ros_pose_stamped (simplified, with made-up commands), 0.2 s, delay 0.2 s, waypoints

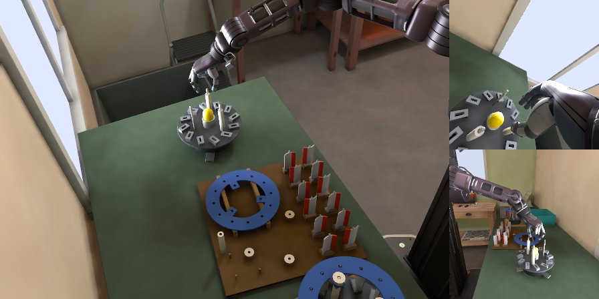R 562 -508 1062, 2 1 -100, 89 -46 1, 32, tips 13 17 105, 20 62 106, 5 62 105, -8 34 53, -18 33 49. Base. Camera 783 462 1853, -17 -66 -73, -94 34 -9
pose: {position: {x: 0.5619, y: -0.5078, z: 1.0621}, orientation: {x: 0.853, y: 0.522, z: 0.011, w: 0.001}}
gripper: {position: 0.0323}
thumb: {thumb_x: 0.0128, thumb_y: 0.0168, thumb_z: 0.1047}
index: {index_x: 0.0201, index_y: 0.0615, index_z: 0.1055}
middle: {middle_x: 0.0055, middle_y: 0.0618, middle_z: 0.1048}
ring: {ring_x: -0.0082, ring_y: 0.0340, ring_z: 0.0530}
little: {little_x: -0.0177, little_y: 0.0330, little_z: 0.0491}
base: {forward: 0.0000, left: 0.0000, turn_left: 0.000}

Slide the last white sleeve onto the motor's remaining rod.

pose: {position: {x: 0.5898, y: -0.4095, z: 1.0520}, orientation: {x: 0.837, y: 0.548, z: 0.006, w: 0.000}}
gripper: {position: 0.0328}
thumb: {thumb_x: 0.0130, thumb_y: 0.0169, thumb_z: 0.1047}
index: {index_x: 0.0209, index_y: 0.0620, index_z: 0.1054}
middle: {middle_x: 0.0055, middle_y: 0.0619, middle_z: 0.1048}
ring: {ring_x: -0.0082, ring_y: 0.0340, ring_z: 0.0544}
little: {little_x: -0.0177, little_y: 0.0330, little_z: 0.0501}
base: {forward: -0.0002, left: 0.0000, turn_left: 0.000}
